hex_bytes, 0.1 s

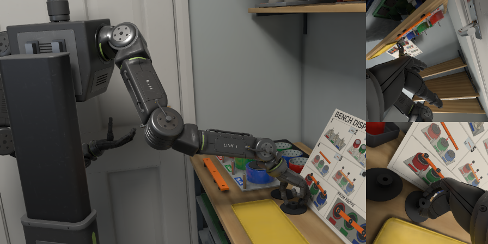R 294 581 1128, 0 100 0, 100 0 -2, 30, tips 13 19 104, 20 61 105, 6 61 105, -8 34 56, -18 33 50. L -256 402 1472, 46 -88 16, -88 -41 25, 81, tips 13 10 103, 18 -89 104, 3 -90 105, -11 -90 102, -24 -88 86. Base. Camera 607, -2 27 96, 100 7 0

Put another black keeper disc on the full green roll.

8008008008008008009E7800800800800800800800800800800800800800800800800800800800800800000800800800800800800800800800800800800800800800800800800
